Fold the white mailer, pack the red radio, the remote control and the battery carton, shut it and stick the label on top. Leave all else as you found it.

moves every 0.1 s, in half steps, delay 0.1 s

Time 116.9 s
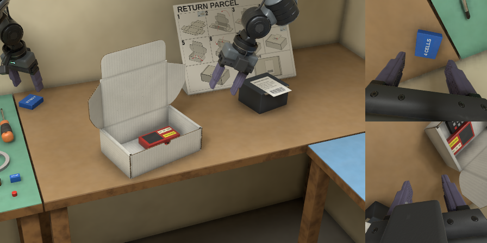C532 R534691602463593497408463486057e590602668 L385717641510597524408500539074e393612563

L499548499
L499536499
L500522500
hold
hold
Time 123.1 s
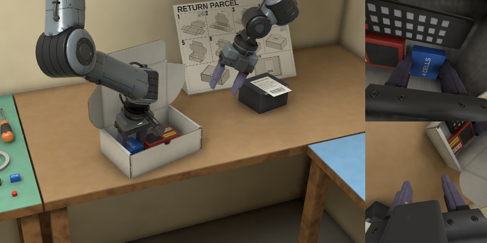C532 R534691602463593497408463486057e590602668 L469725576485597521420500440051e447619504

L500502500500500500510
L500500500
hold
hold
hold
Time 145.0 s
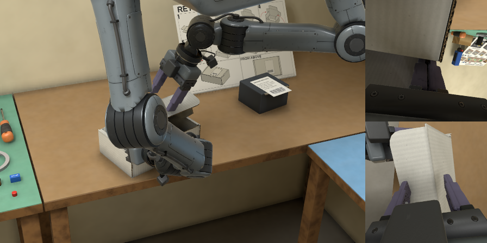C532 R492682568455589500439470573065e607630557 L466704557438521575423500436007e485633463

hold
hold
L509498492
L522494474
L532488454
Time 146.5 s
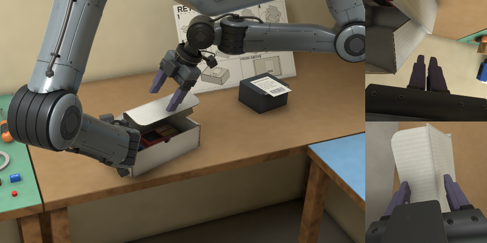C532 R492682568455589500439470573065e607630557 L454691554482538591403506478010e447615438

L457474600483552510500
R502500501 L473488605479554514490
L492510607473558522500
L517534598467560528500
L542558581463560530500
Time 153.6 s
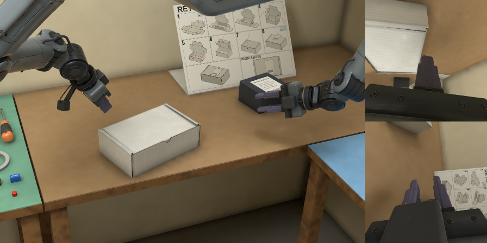C532 R566703606414530542482406530029e639604571 L454694577529585544435484574000e411612478

R584524581529506512500 L494490478496502502500
R584528578524506511500 L492490481
R582530574519508512500e421576488 L491492486497502500500
R560522553513508510500e439554502 L494496491
R526508525e471522506 L498496499
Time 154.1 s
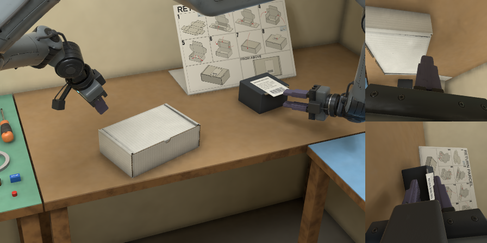C532 R587710626415511551493401510029e622622567 L452692572528587541436485576000e409609476

Re495504504
hold
hold
R496500505500500500497 L500500500
R480500527
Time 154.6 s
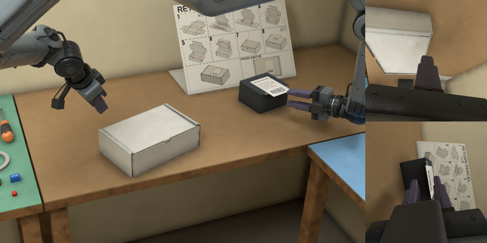C532 R588710627415511552493401509029e621622567 L453692572529587541436485576000e409609476

R464500548
R468500546
R482500527
hold
R499500502
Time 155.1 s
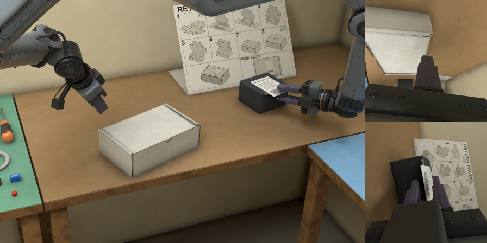C532 R582710635415511552493401509026e620623572 L453692572529587541436485576000e409609476

hold
R500500500500500500474
hold
hold
hold
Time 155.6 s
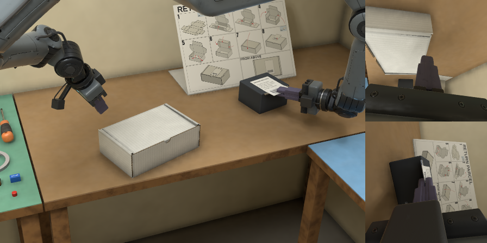C532 R581709635415510552494401509000e620623572 L453692572529587541436485576000e409609476

hold
hold
R501492498
R505476494
R510462487
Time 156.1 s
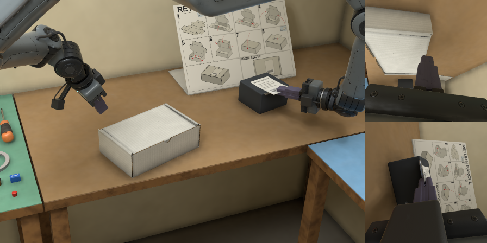C532 R581707635415510552494401509000e623620571 L452692572529587541436485576000e409609476

R516456479
R509450474
R497448468
R459462454
R420480440502498501500
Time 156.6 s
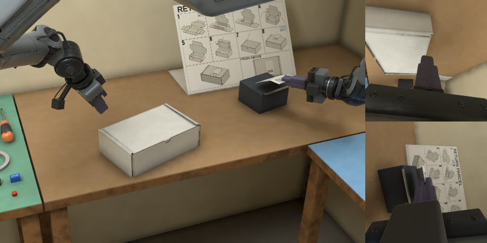C532 R580694627415511552493401510000e636608565 L453692572529587541436485576000e409609476

R396492435500496503500
R395496436500496500500
R397498437500496500500
R397500437
R394500438500496500500
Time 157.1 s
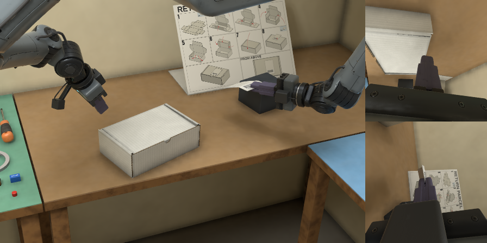C532 R554693611414510550493401509000e635608564 L453692572529587541436485576000e409609476

R396498439
R397498440500496500500
R397500437
R397500438500496500500
R395500436
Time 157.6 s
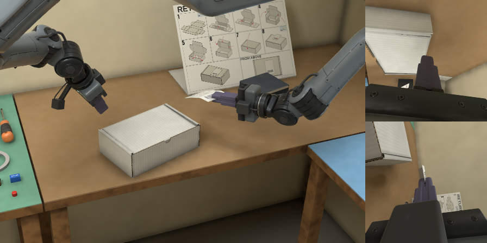C532 R525693593413510547493401509000e627617560 L453692572529587541436485576000e409609476

R396498439500496500500
R397498437
R397500438498496499500
R402504441
R432518461500498500500
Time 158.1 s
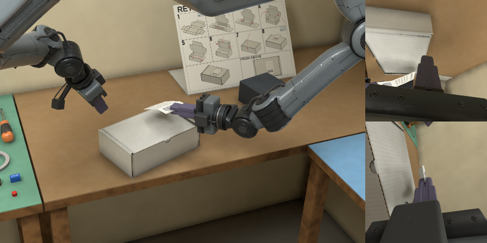C532 R496693576411510545493401509000e612627552 L453692572529587541436485576000e409609476

R464532478500498500500
R489524492
R498508499
hold
hold
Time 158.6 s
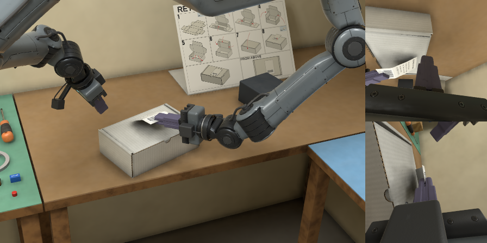C532 R489698572411510544493401509000e602631549 L453692572529587541436485576000e409609476

R500506500 L519506512
R500512500 L539512522
R503514502 L548514526
R502514501 L545514524
R500512500 L543512522
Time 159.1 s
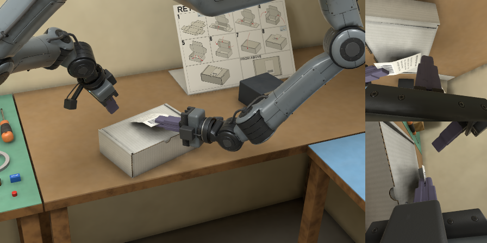C532 R489700572411511544493401509000e601631549 L460694577529587541436485576000e412613480

R501514498498500499500 L543512522
R502514497497500498500 L545514524
R502514497 L545514524
R502516497497500498500 L544514525
R502518497497500498500 L540514523
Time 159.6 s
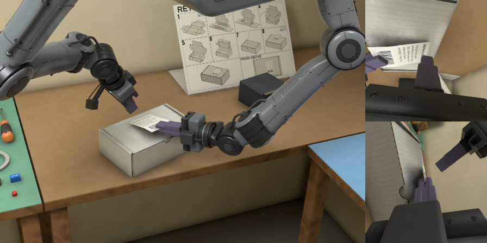C532 R490705571411513544491401511000e598632548 L474699584529587541436485576000e420622489

R501514498 L525518514
L508524503
L498528499
R501500498 L501526498
R503500500 L503522500
